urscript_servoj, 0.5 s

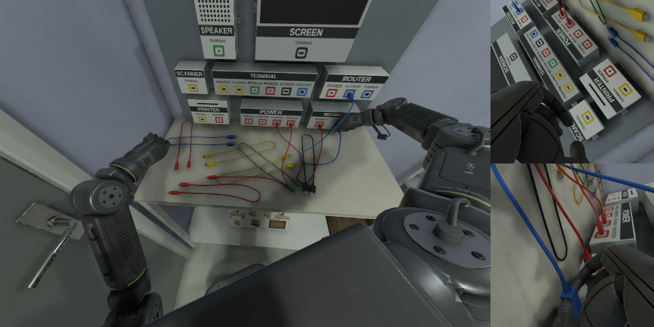R joints 67 77 -88 47 153 -58 -131, 495 -620 911, 48 -20 -85, 42 91 3, 4, tips 17 27 91, 15 50 92, 6 38 53, -8 36 47, -18 35 43. L joints 11 2 -6 129 33 -62 -102, 541 97 1055, 98 6 -17, -6 100 0, 10, tips 14 -23 90, 14 -56 91, 6 -36 62, -8 -33 55, -18 -33 50. Torso joints 731. Base. Head -22 52. Camera 121 -29 1394, 57 -23 -79, -37 -93 0
servoj([1.1681, 1.3476, -1.5411, 0.8142, 2.6679, -1.0152, -2.2933]) # right
rq_move(241) # right
set_thumb([0.017, 0.027, 0.091]) # right
set_index([0.015, 0.050, 0.092]) # right
set_middle([0.006, 0.038, 0.053]) # right
set_ring([-0.008, 0.036, 0.047]) # right
set_little([-0.018, 0.035, 0.043]) # right
servoj([0.1912, 0.0328, -0.1093, 2.2572, 0.5718, -1.0766, -1.7801]) # left
rq_move(223) # left
set_thumb([0.014, -0.023, 0.090]) # left
set_index([0.014, -0.056, 0.091]) # left
set_middle([0.006, -0.036, 0.062]) # left
set_ring([-0.008, -0.033, 0.055]) # left
set_little([-0.018, -0.033, 0.050]) # left
set_torso([0.731])
set_base([0.000, 0.000, 0.0000])
set_head([-0.3775, 0.9080])

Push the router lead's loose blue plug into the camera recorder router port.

servoj([1.0835, 1.3239, -1.4112, 0.7496, 2.6216, -1.0610, -2.2985]) # right
rq_move(255) # right
set_thumb([0.019, 0.054, 0.071]) # right
set_index([0.021, 0.025, 0.071]) # right
set_middle([0.006, 0.038, 0.052]) # right
set_ring([-0.009, 0.036, 0.047]) # right
set_little([-0.019, 0.036, 0.042]) # right
servoj([0.1910, 0.0315, -0.1111, 2.2566, 0.5695, -1.0760, -1.7804]) # left
rq_move(222) # left
set_little([-0.017, -0.033, 0.049]) # left
set_base([0.000, 0.000, 0.0003])
